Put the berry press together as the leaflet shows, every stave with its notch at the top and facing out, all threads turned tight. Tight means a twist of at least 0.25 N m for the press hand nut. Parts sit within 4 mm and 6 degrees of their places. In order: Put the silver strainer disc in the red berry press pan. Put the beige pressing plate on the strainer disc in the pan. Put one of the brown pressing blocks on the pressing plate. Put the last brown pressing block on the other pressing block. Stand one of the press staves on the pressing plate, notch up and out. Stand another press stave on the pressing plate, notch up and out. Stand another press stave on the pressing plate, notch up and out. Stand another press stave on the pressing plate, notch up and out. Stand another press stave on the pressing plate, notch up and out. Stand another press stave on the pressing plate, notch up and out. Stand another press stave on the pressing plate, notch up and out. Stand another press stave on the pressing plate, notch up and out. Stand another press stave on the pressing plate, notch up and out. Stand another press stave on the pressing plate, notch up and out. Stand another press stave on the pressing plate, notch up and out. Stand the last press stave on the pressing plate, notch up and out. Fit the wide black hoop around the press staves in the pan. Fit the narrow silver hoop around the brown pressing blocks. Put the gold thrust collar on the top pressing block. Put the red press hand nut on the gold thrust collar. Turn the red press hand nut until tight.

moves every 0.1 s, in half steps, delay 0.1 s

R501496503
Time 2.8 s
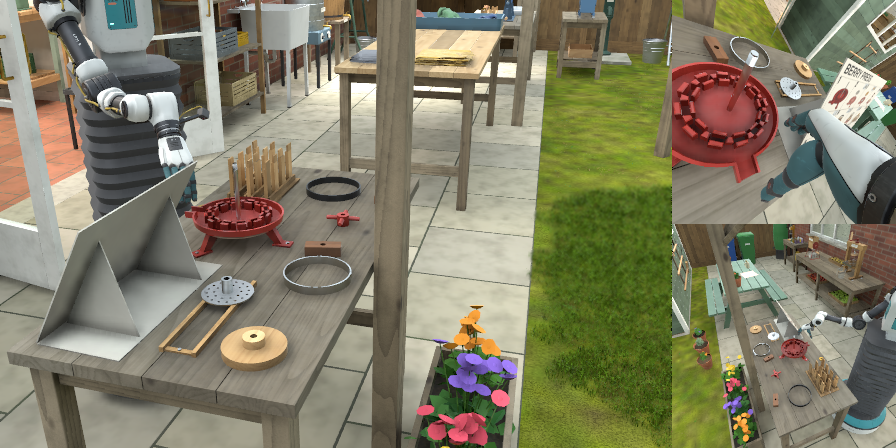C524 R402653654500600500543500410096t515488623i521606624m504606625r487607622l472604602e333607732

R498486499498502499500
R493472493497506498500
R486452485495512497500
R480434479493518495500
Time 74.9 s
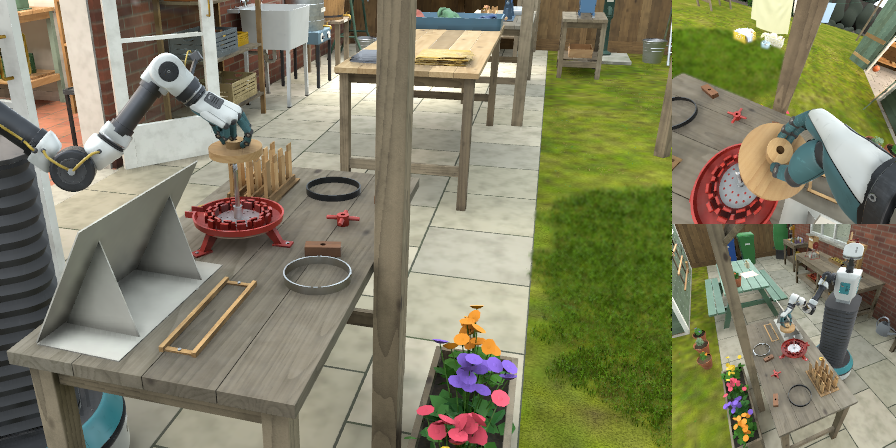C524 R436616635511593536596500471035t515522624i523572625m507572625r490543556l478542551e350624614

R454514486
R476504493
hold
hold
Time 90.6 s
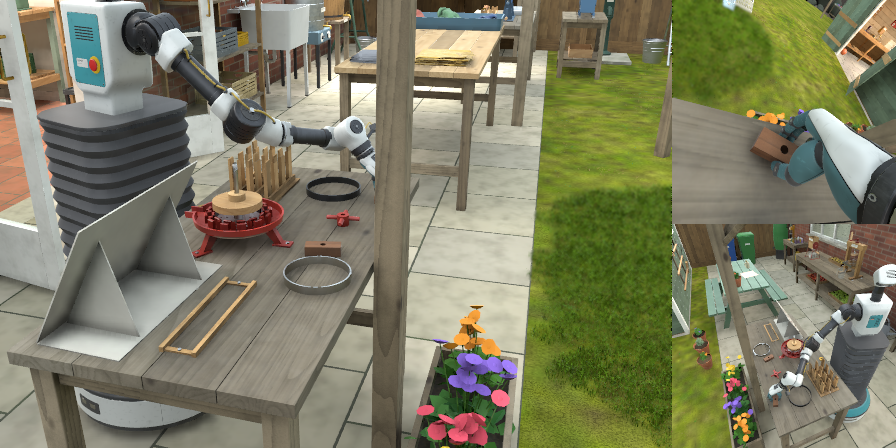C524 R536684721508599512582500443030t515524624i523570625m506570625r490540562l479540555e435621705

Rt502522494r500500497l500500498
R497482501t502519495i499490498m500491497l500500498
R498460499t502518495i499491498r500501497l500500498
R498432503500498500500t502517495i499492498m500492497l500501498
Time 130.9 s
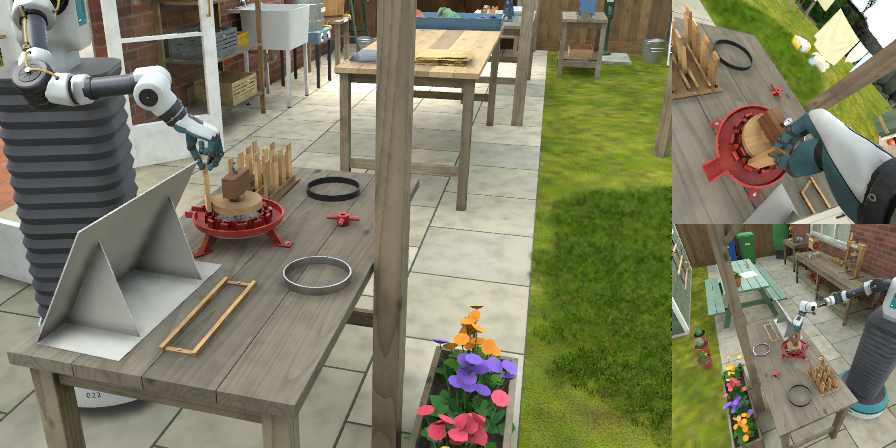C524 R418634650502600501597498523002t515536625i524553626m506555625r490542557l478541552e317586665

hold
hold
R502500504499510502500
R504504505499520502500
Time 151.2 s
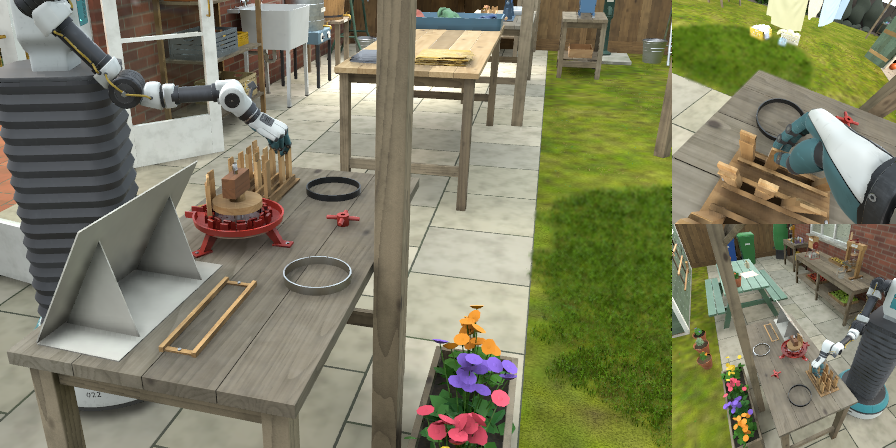C524 R455656746510593536596500471002t515538625i524554626m507555626r491540561l479539555e347606741

R498462503
R499436497501502498500t502510497r500501498
R505420486500506500500
R513418463498512499500l500501499
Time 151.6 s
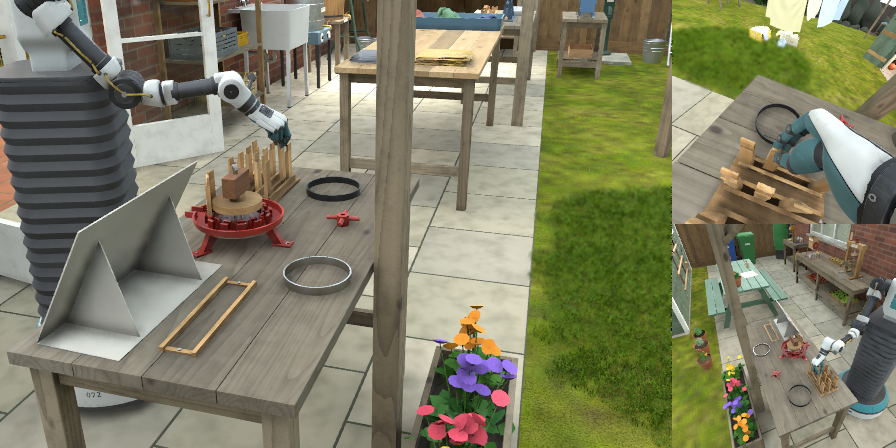C524 R456645745511593536595500469002t515538625i524554626m507555626r491541559l479540553e347606741

R524428437498522499500
R532442415500528500500r499501499
R535446410500530500500
R535446410500530500500
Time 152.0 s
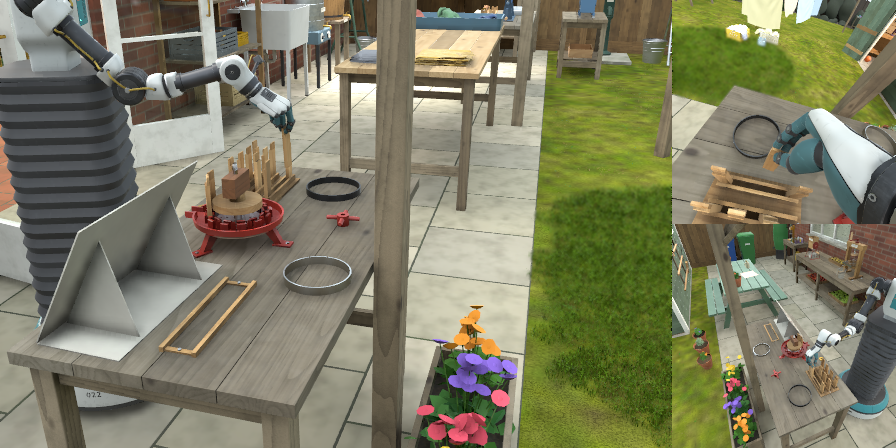C524 R463632729518593533588500453002t515538625i524554626m507555626r490541558l479541552e353601734

R534446412499532497500
R531448409499532497500
R525454403498534499500
R517464398498534499500
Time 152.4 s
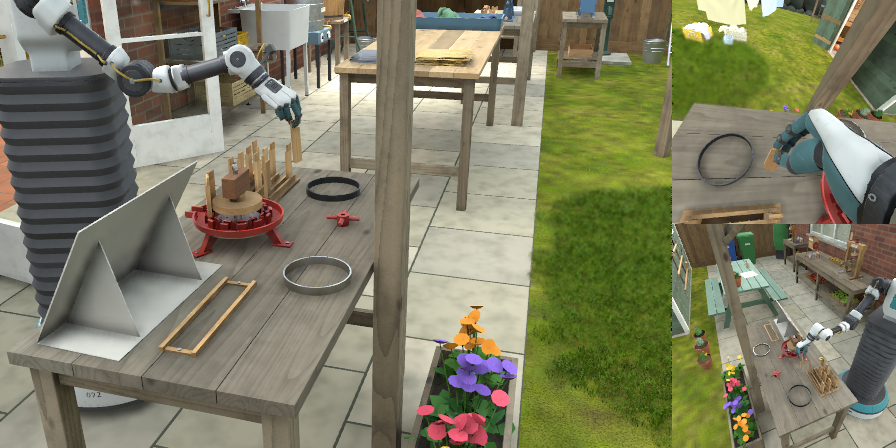C524 R470622709526593528575499434002t515538625i524554626m507555626r490541558l479541552e361593726

R509476395498534499500
R499486395498534499500
R491490392498534499500
R482494395498534499500
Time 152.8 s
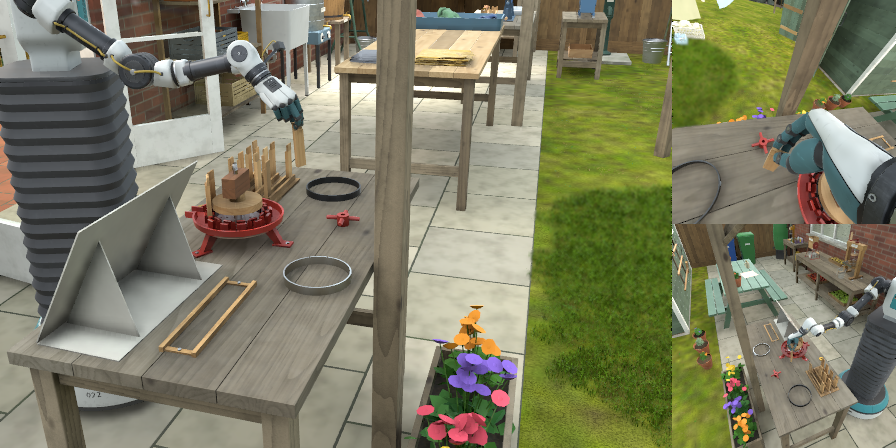C524 R471620686532592520556499417002t515538625i524554626m507555626r490541558l479541552e364588718

R473494394498534499500
R463496399498534499500
R453496402498534499500
R444500408500534500500
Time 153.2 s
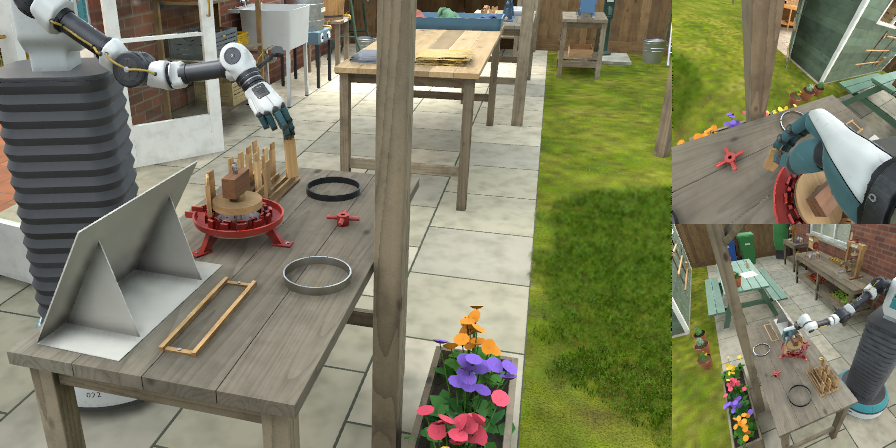C524 R465620664537592511534498406002t515538625i524554626m507555626r490541558l479541552e362587709

R436504410500536500500
R428512417497538501500
R423518425497536501500
R420522433500536500500
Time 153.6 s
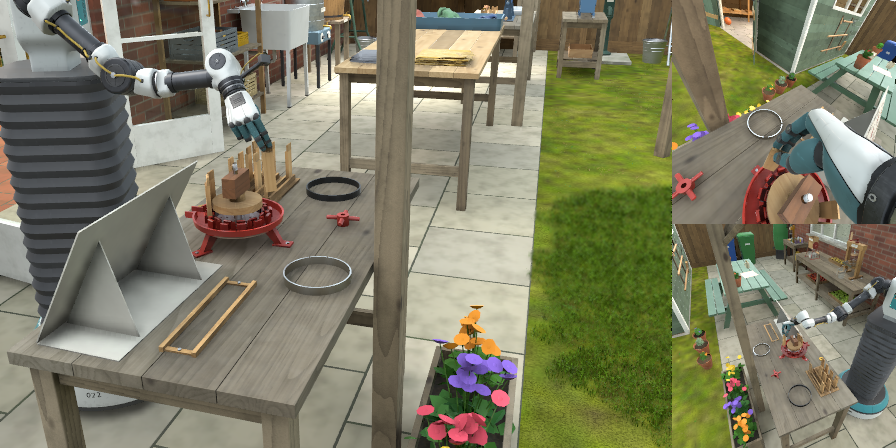C524 R451623645538592500508497400002t515538625i524554626m507555626r490541558l479541552e356591700

R415526437500536500500
R413530440499536502500t502511497r500501500
R413530440497536501500
R428526463497532501500
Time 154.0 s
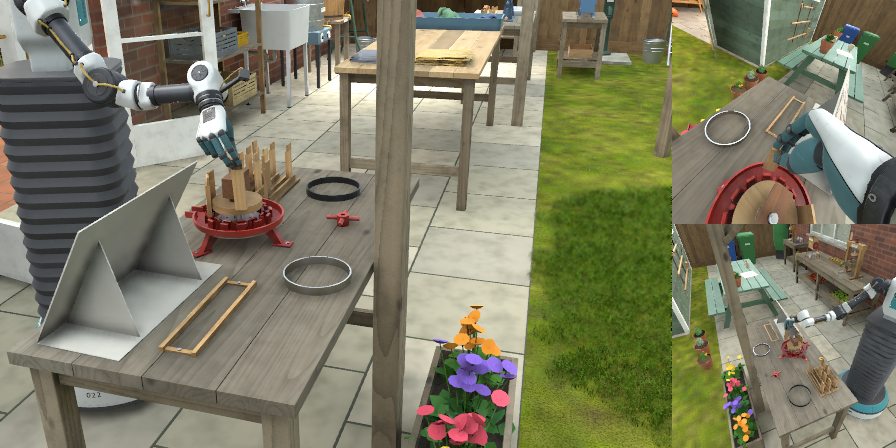C524 R433629631537592490482497402002t516538625i525554626m507555626r490542558l479541552e346596693

R455516506500522500500
R485512536500512500500
R501512544
R506510533
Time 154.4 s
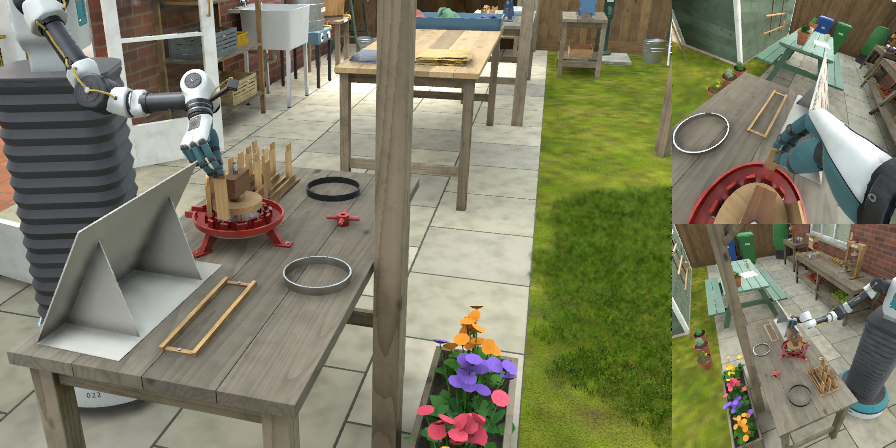C524 R428633634536592486472496404002t516538625i525554626m507555626r490542558l479541552e343600695

hold
hold
R497496501
hold
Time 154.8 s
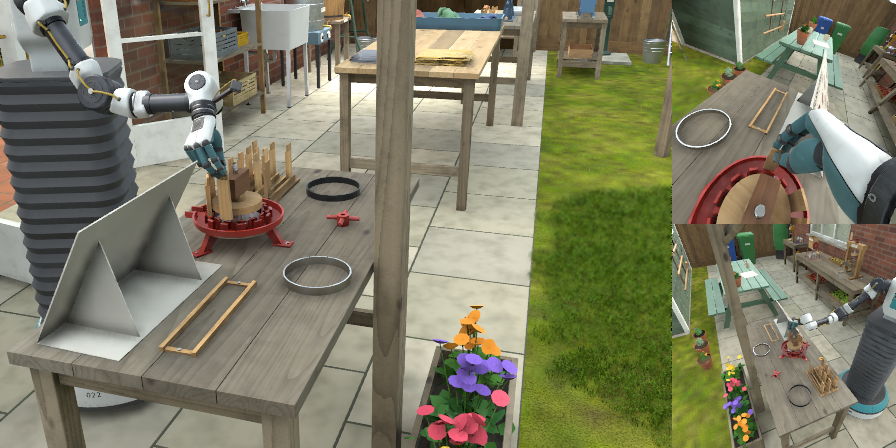C524 R429634636536592486472496404002t516538625i525554626m507555626r490542558l479541552e343600696

hold
hold
hold
R496494499504502501500
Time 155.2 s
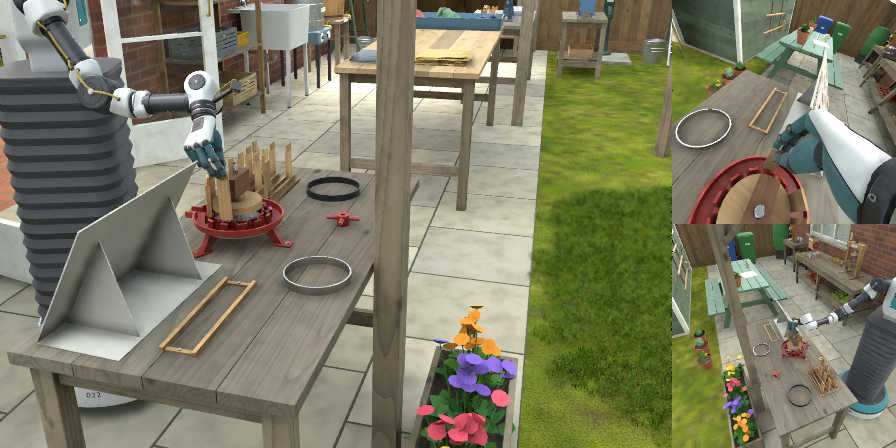C524 R429634636536592486472496404002t516538625i525554626m507555626r490542558l479541552e343600696

R493494495508504503500
R493492493509504504500
R495492494509504504500
R499494502508504503500
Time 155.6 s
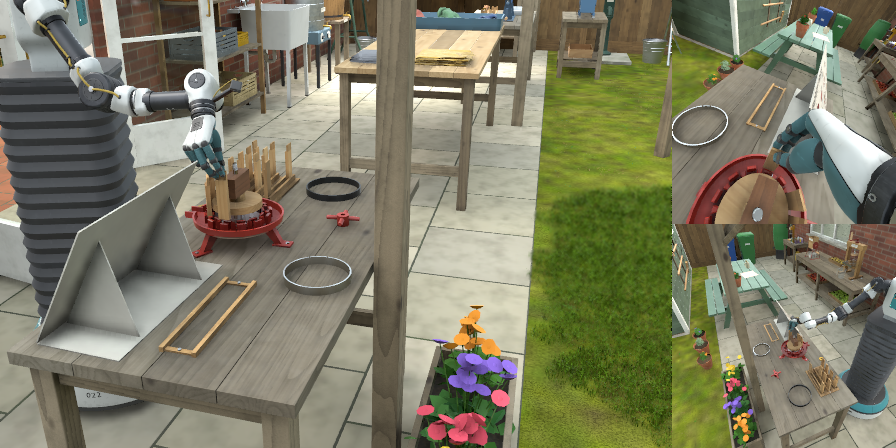C524 R428634635534594490470501405002t516538625i525554626m507555626r490542558l479541552e344598695

R499498512
R499500512
hold
Rt503511496
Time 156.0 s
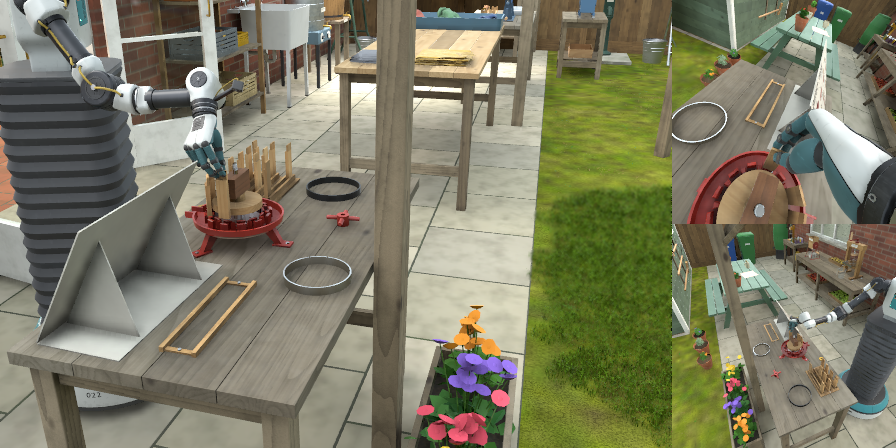C524 R428634636532594492468503405002t516538625i525554626m507555626r490542558l479541552e346597695

hold
hold
R498496506
R500500510498498499500
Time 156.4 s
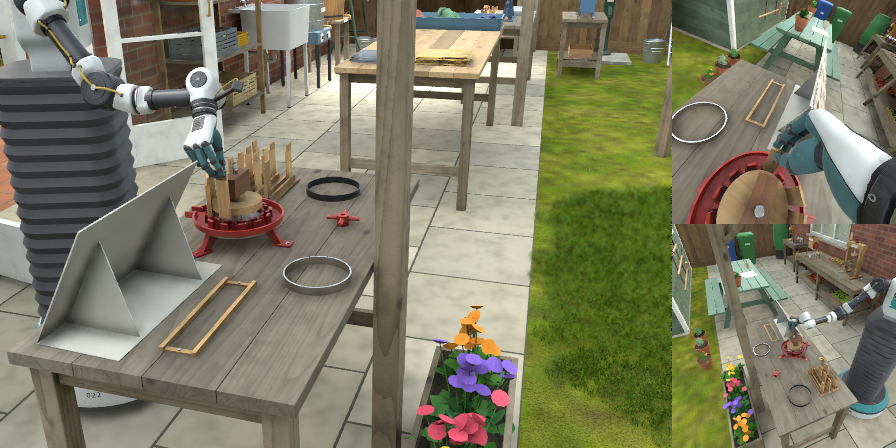C524 R428634636532594492468503405002t516538625i525554626m507555626r490542558l479541552e346597695

R499502509
R498504503
R499506502
R498508503
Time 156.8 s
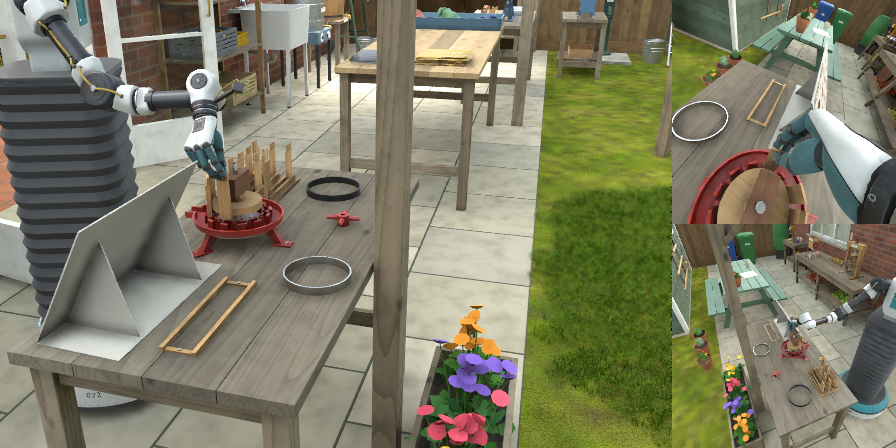C524 R429636637533594492469502405002t516538625i525554626m507555626r490542558l479541552e346598696

R498512503
R496516502
R498524503
R498532503
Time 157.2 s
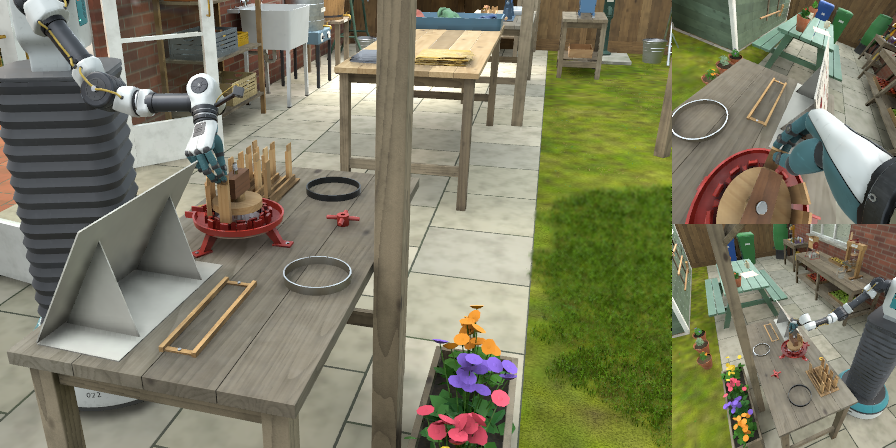C524 R428640637533594492469503405002t517538625i525554626m507555626r490542558l479541552e346598697

R499516502
hold
hold
R497496501t501508498i499495499m499496499
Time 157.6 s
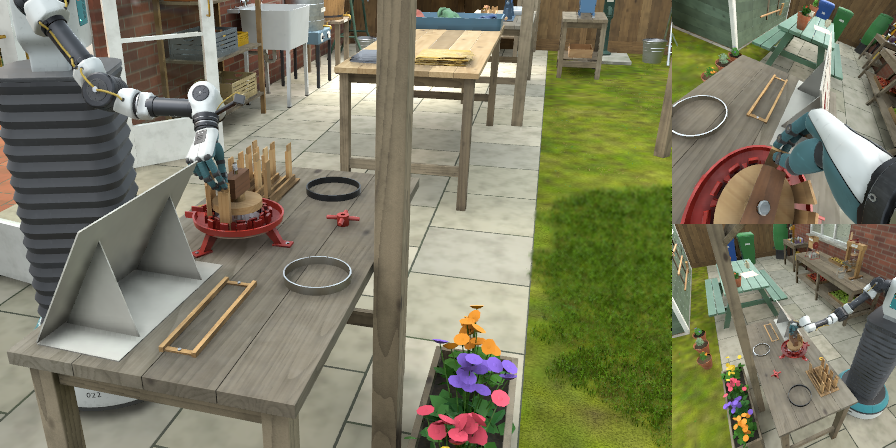C524 R429643637533594492469502405002t517538625i525554626m507555626r490542558l479541552e346599698

R497496498t500503499i500498499m500499499
Rt500499500i500501500m500501500
R496492499t500497500i500506501m500503500
R496474499t500495500i501507501m500505500
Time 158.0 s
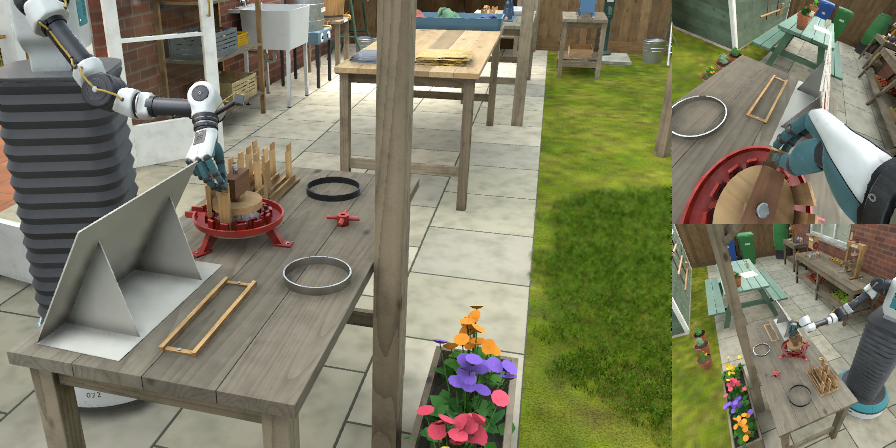C524 R428643636533594492469503405005t516536625i525556627m507556626r490542558l479541552e346599697

R498450503500498500500t499493499i499508499m500507499r500498503l500499502
R504430519500492500500t499496499i499504498m500505499r500497504
R508428542500484500500t499499499r500499506l500499505
R515442571500474500500i499500500r500500505
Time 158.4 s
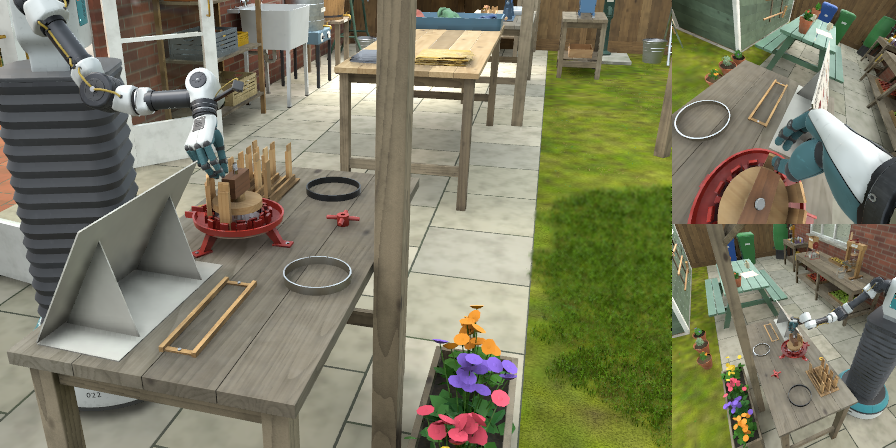C524 R429631640533594494474502403017t516531624i524563625m507562625r490540562l478540555e345599696

R520466594501466498500l501499504
R525478605499462497500i500499500r500500502
R525480605498462499500
R525482605498462499500r500500501l500500501
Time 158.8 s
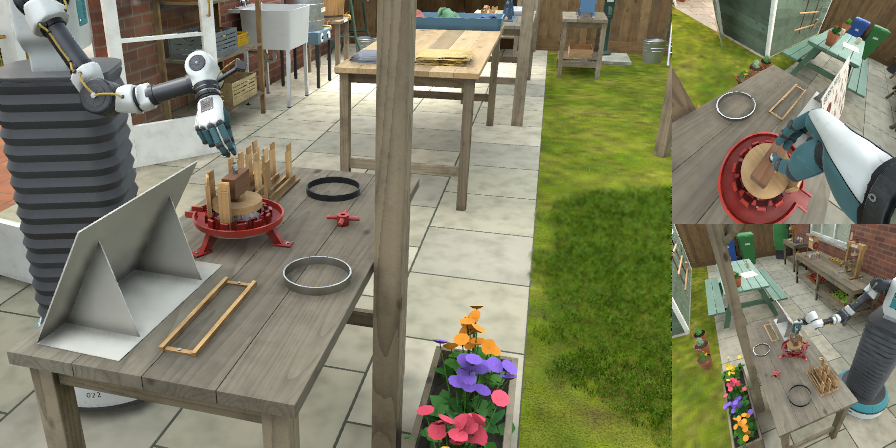C524 R434626658535594501497502400016t515531624i524562626m507562625r490540565l479539559e343603701

R526486603500460500500
R527488606501460498500
R527488606499462497500
R525492602499462497500
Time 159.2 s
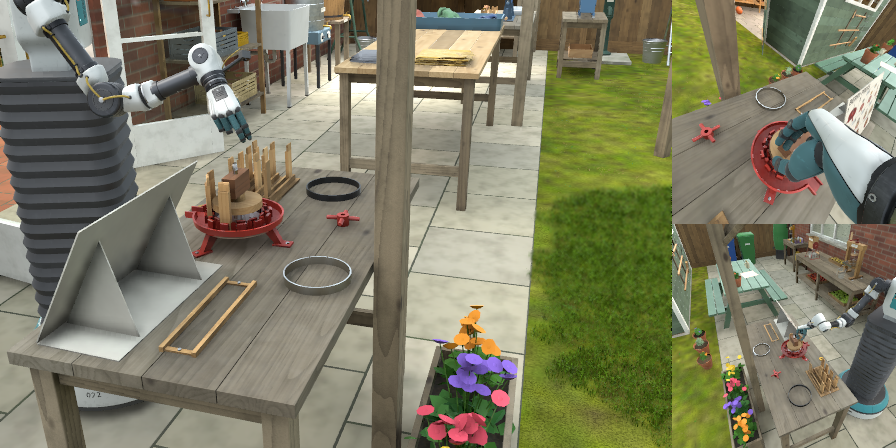C524 R440623682533594511528502404016t515531624i524562625m507562625r490540566l479539559e343608715

R526496603501462498500
R527496606501462498500
R527496606499462497500
R527498606499460497500
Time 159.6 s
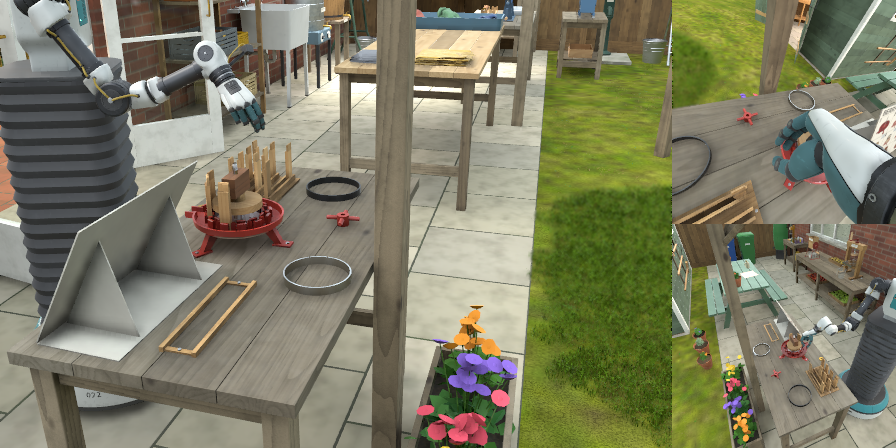C524 R446623704530593520553501415016t515531624i524562625m507562625r490540566l479539559e344609727

R526504603500462500500
R525514602501462498500
R526524603501462498500
R524536599501464498500
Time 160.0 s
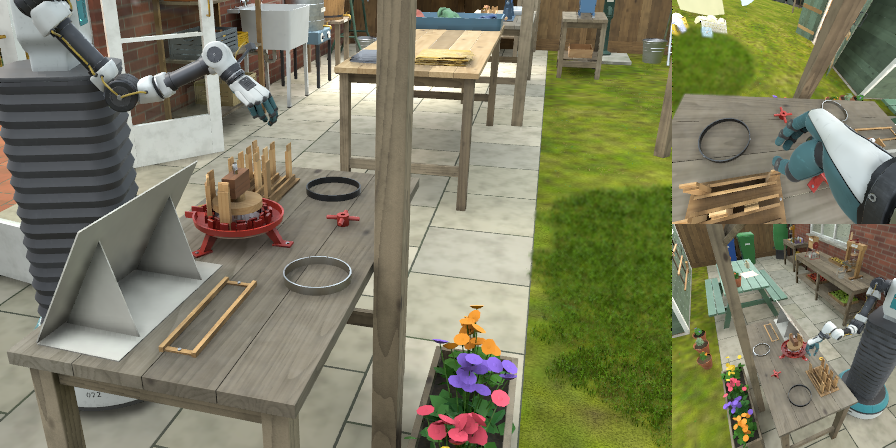C524 R452627726524593528575501433016t515531624i524562625m507562625r490540566l479539559e346607738

R524542596501464498500
R524550596501464498500
R526548593499466497500
R524550592499468497500
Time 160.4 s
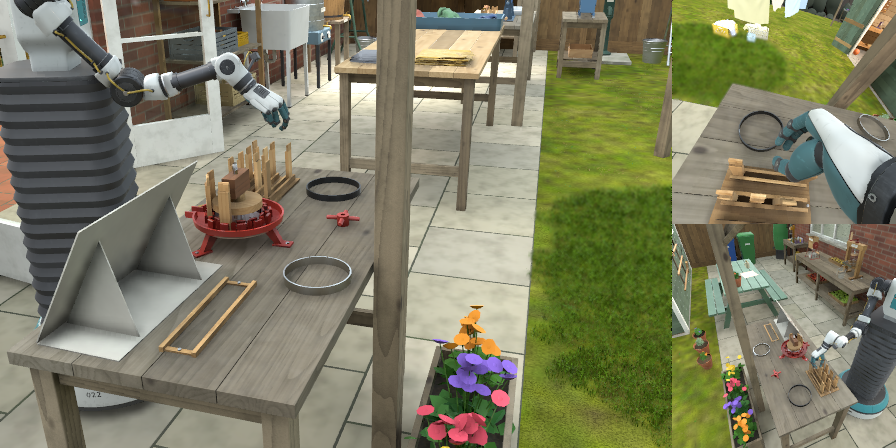C524 R457637746516593533589500455016t515531624i524562625m507562625r490540566l479539559e348604746

R522552585501470498500
R515548563501478498500
R507540536501486498500
R501522516
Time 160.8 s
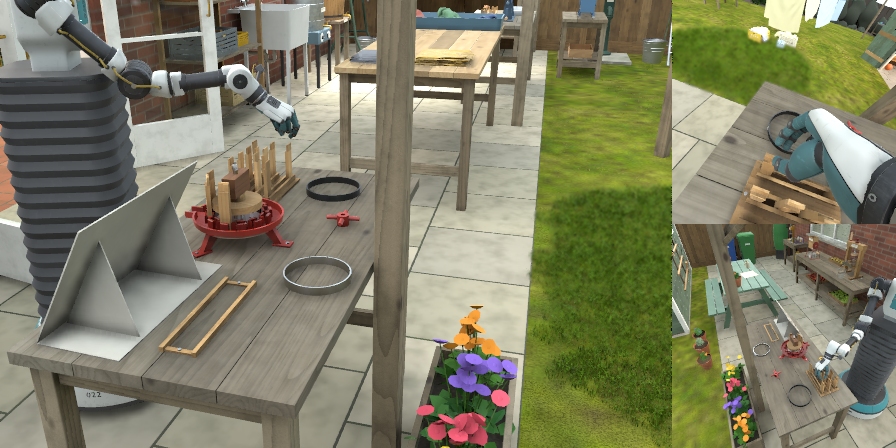C524 R460647759511593535595500470016t515531624i524562625m507562625r490540566l479539559e351601749

R499504504
hold
hold
R499498502
hold
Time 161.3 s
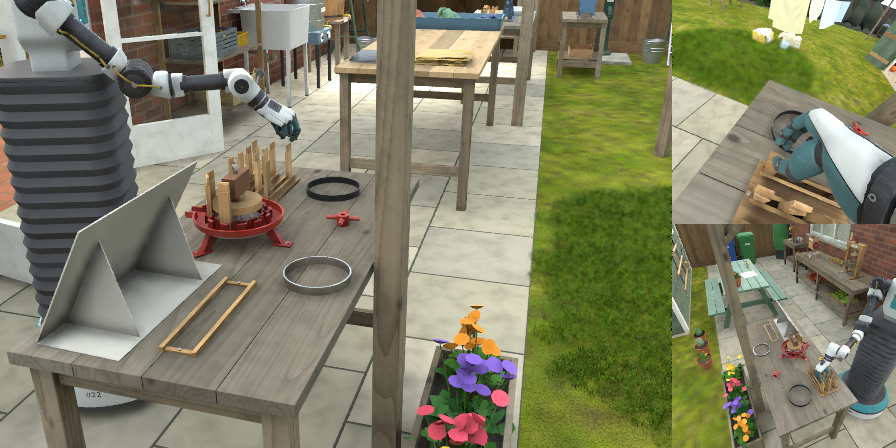C524 R461649760511593536596500471016t515531624i524562625m507562625r490540566l479539559e351600749

hold
hold
R499510502t500498500i500503500m500502500
R499524502
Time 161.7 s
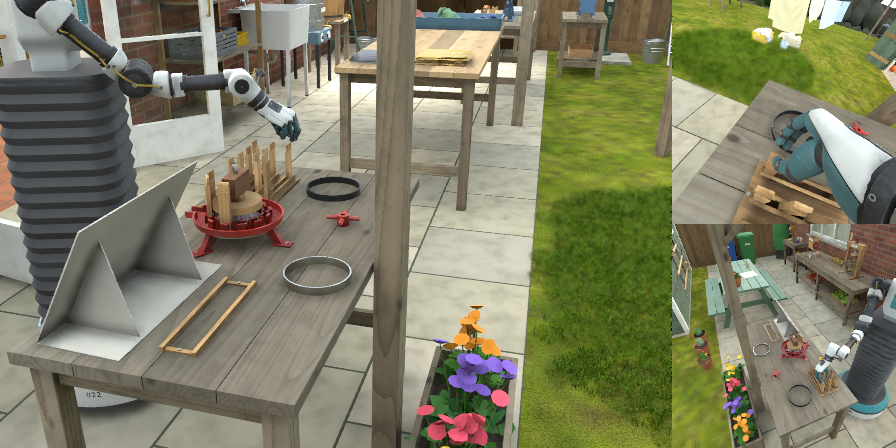C524 R461650760511593536596500471016t515531624i524562625m507563625r490540566l479539559e352600749

R499530502i500502500
R499526502
R499514502
hold
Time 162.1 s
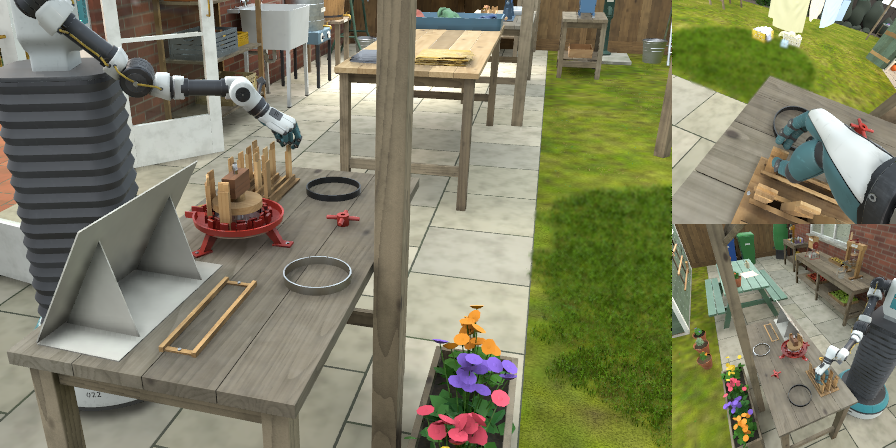C524 R461656760511593536596500471020t515529624i524564625m507564625r490540566l479539559e353599749

hold
R497496501
R497496501
R499484502
R499470502
R502464501
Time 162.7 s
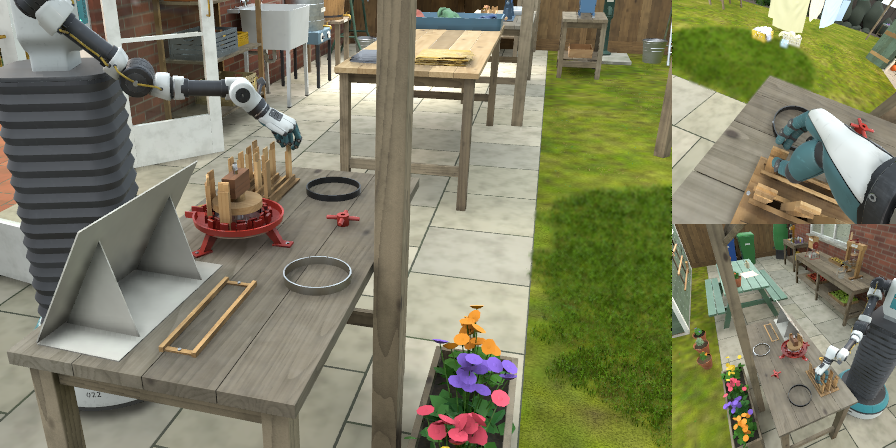C524 R461654760511593536596500471020t515529624i524564625m507564625r490540566l479539559e352599749

R503468499499500502500
hold
R499490502
R499496502
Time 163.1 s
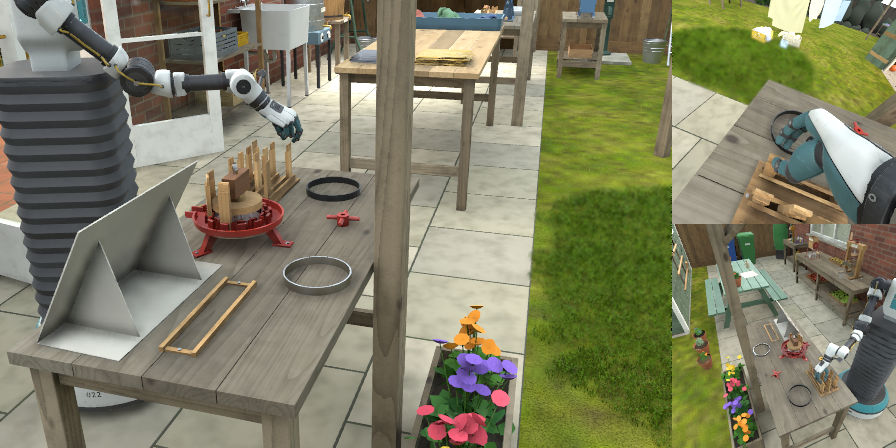C524 R462649760510593536596500471020t515529624i524564625m507564625r490540566l479539559e353599749

hold
hold
R498510503
R498524503501500498500
R496530502
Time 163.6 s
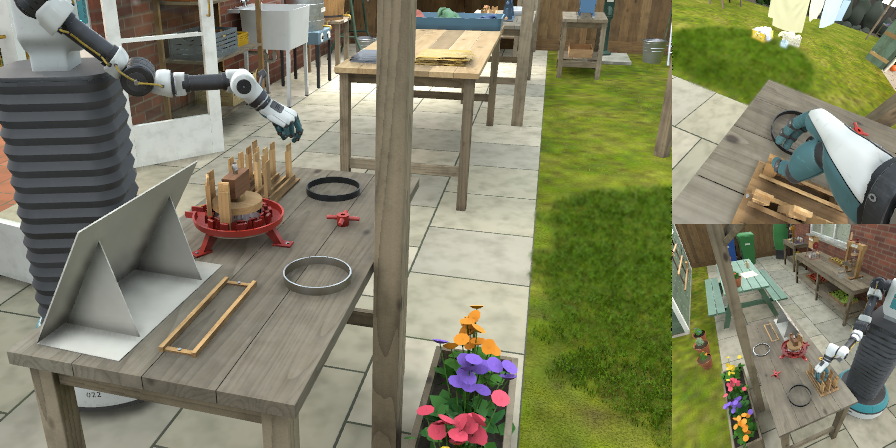C524 R462651760510593536596500471020t515529624i524564625m507564625r490540566l479539559e353599749

R497524501
R499514502
R499502502
hold
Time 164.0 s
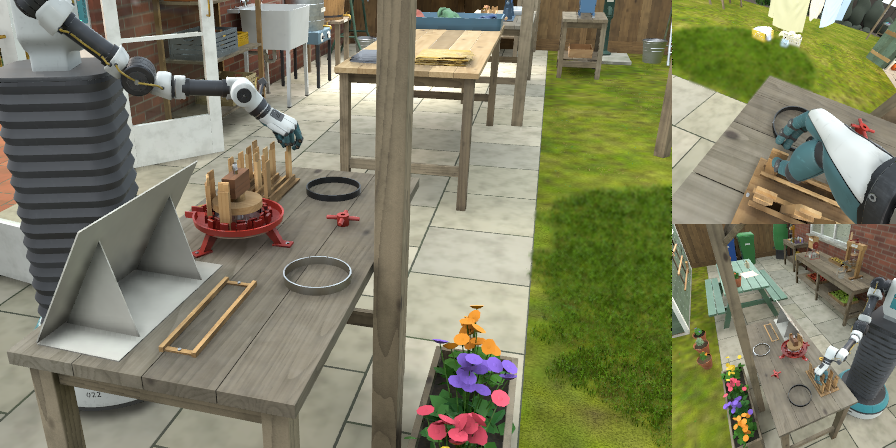C524 R462656760511593536596500471020t515529624i524564625m507564625r490540566l479539559e354598748

hold
Rt500505500i500495500m500495500
hold
Ri500495500m500495500
Rt500504500i500495500m500495500
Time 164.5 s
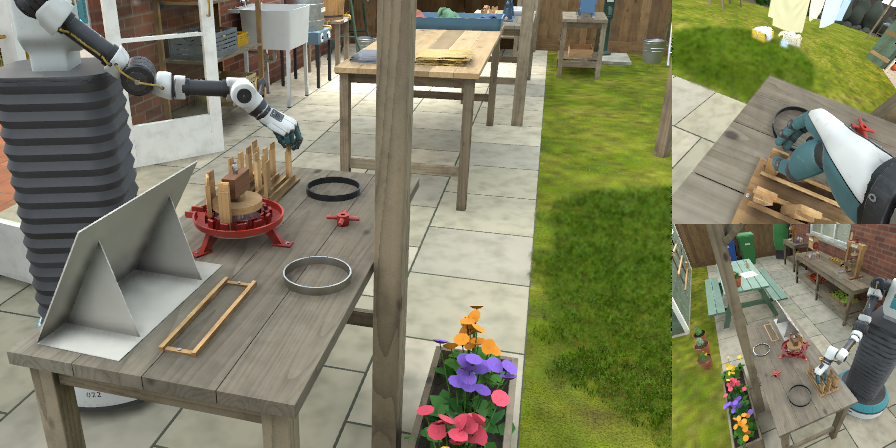C524 R462656760511593536596500471012t515533624i524560625m507560625r490540566l479539559e354598748

Rt500503500i500495500m500495500
Rt500503500i500494500m500495500
Rt500504500i500494500m500495500
Rt500501500i499499500m500499500
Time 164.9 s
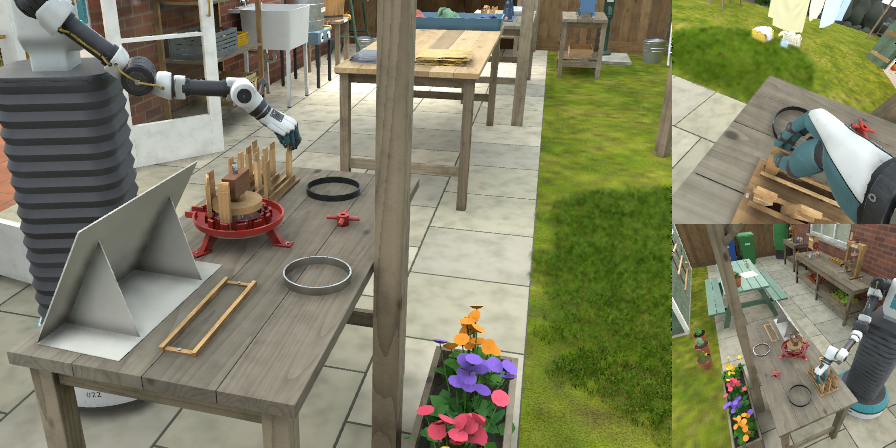C524 R462656760511593536596500471004t515536624i524555626m507555626r490540566l479539559e354598748

Rt500506498i499498498m499498498r500500499l500500499
Rt501508497m499498498r500500497l501500497
Rt501509497i499496498m499496498
Ri499495499r500500497
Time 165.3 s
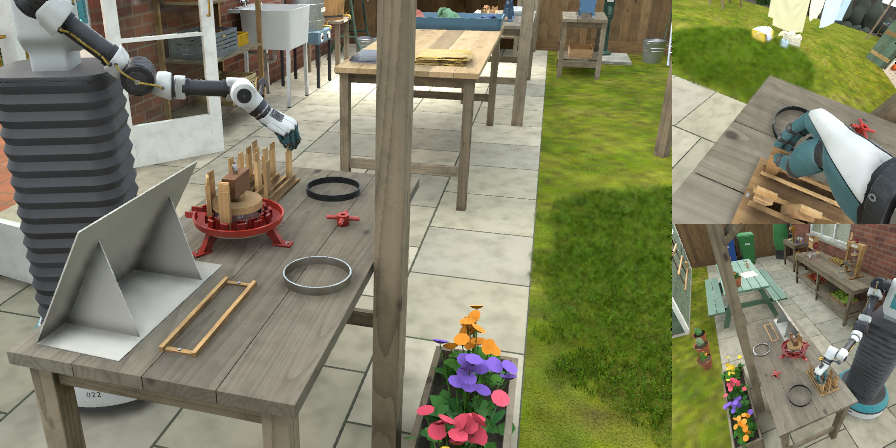C524 R462656760511593536596500471003t515537624i524555625m506555625r490540564l479539558e354598748

Rr500500497l501500497
hold
R499492502
R497474501r500501497l500501498
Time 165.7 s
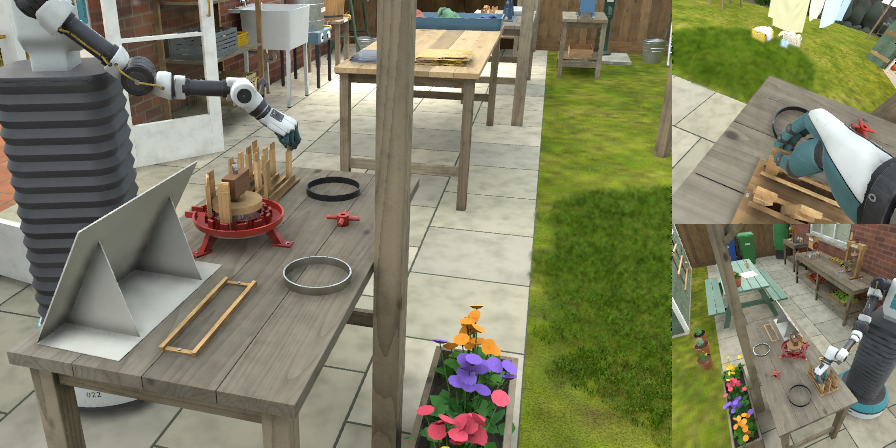C524 R462656760511593536596500471002t515537624i524554626m506554625r490540561l479539555e354598748

R497450501
R494428498
R491412489500502500500
R478408468500506500500t500507498r499501499l500501499
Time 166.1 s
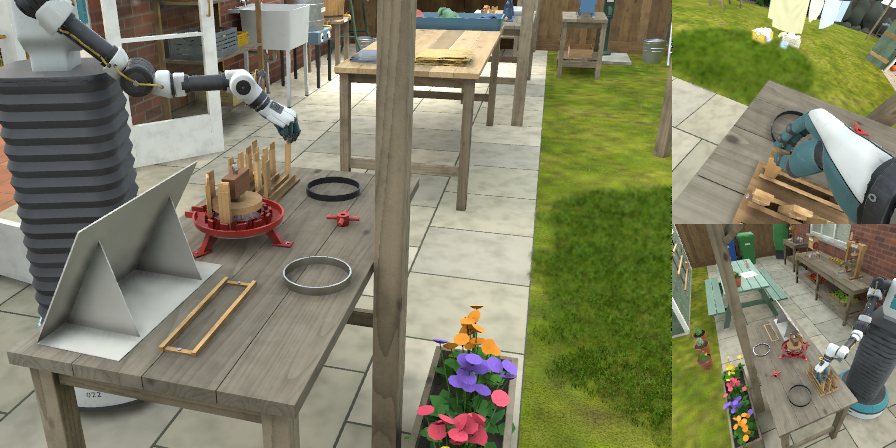C524 R462645760511593536596500471002t515537624i524554626m506554625r490541559l479540553e352600749

R468414451500510500500
R461416440500512500500
R461416437500512500500
R459418436500510500500
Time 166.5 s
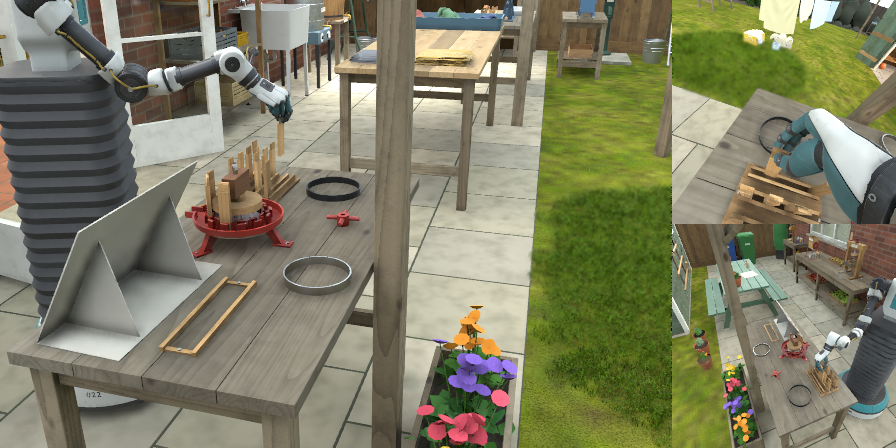C524 R455627749514592535593499464002t515537624i524554626m506554625r490542558l479541552e348604745

R460422434500510500500
R455430428499512502500
R451444420499516502500
R447464415500516500500
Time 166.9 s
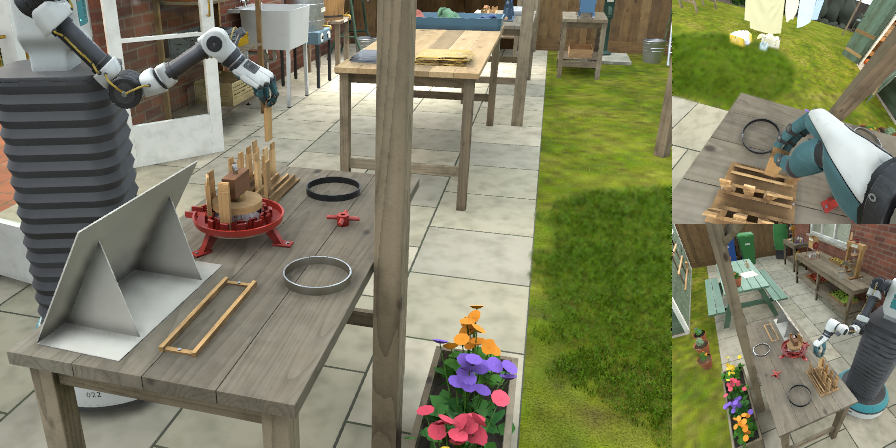C524 R447613734517593534590499456002t515537624i524554626m506554625r490542558l479541552e346607736

R444482408498516499500
R442494407498516499500
R442498407500516500500
R445506411500516500500
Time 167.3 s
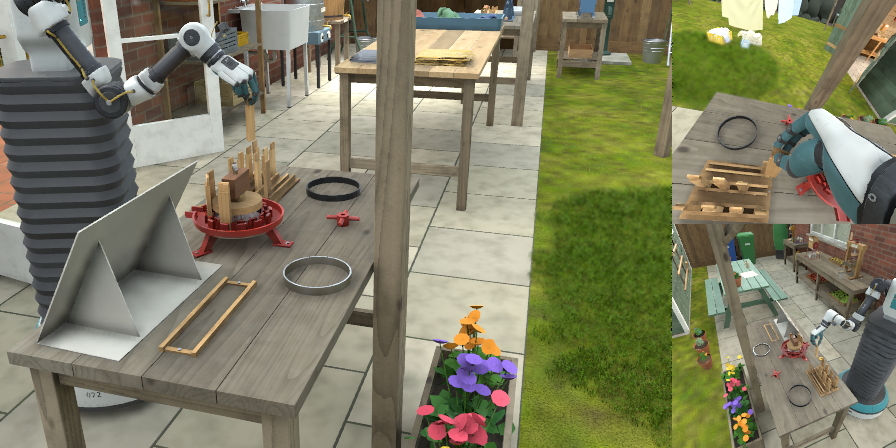C524 R436610714522592531584498445002t515537624i524554626m506554625r490542558l479541552e337612718

R445518414500516500500
R446534417498516499500
R451544420498514499500
R453554424500514500500
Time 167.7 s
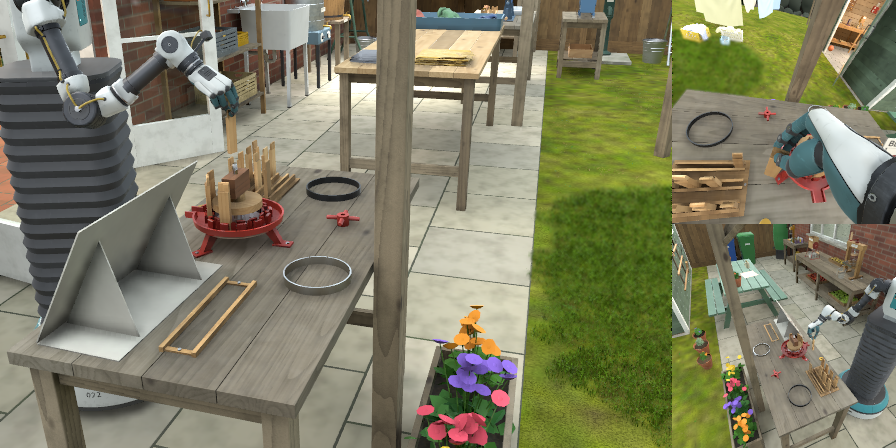C524 R425615696526593528577498436002t515537624i524554626m506554625r490542558l479541552e321612696

R454560425500514500500
R459560428498514499500
R469556428498512499500
R498536433500508500500
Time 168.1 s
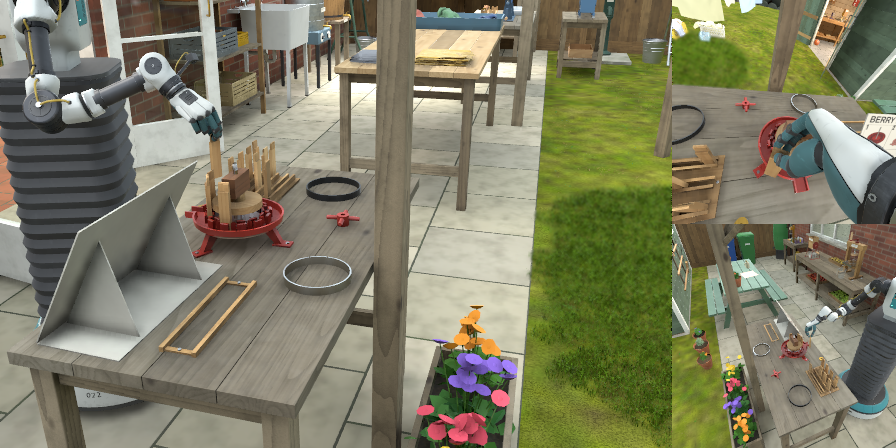C524 R416628679529592525570497429002t515537624i524554626m506554625r490542558l479541552e306606680

R526518440
R537510457
R528512473
R513508487
